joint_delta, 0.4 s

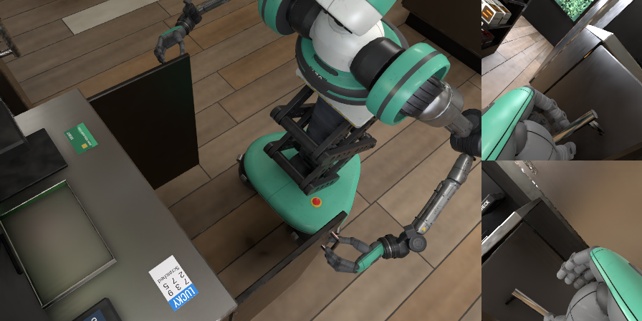R joints -41 46 36 80 -13 64 142, 323 -510 712, 43 88 -20, 90 -44 1, 50, tips 15 14 124, 21 79 125, 4 80 125, -13 79 122, -28 82 109. L joints -39 31 26 108 -32 40 151, 361 341 688, 43 -89 -16, -89 -45 8, 16, tips 15 -27 124, 21 -58 125, 8 -59 125, -12 -66 121, -26 -64 110. Torso joints 131. Camera 792 403 1654, -36 -38 -85, -78 62 5

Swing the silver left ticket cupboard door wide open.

R500500500500500500500501t500500500m500500500r500500500l500500500 L499500502497501503500513t500503500i500489501m497490500r500496501l499493500
